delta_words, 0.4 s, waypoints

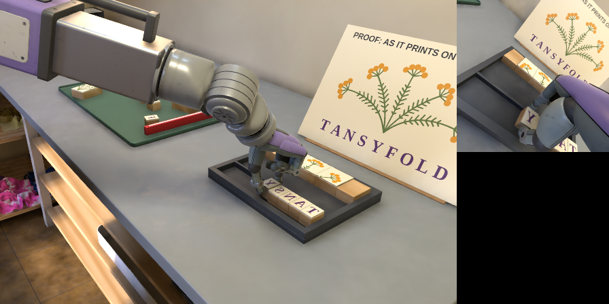R 85 407 669, 0 100 3, 78 -2 63, 13, tips 15 22 122, 16 67 123, 7 32 69, -8 28 66, -17 31 57. Base. Camera 443, 1 46 89, 100 -2 0

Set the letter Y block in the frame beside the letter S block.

R right 0 open 8t500495499i500508500m500501508r500500504l500499504 B500500500
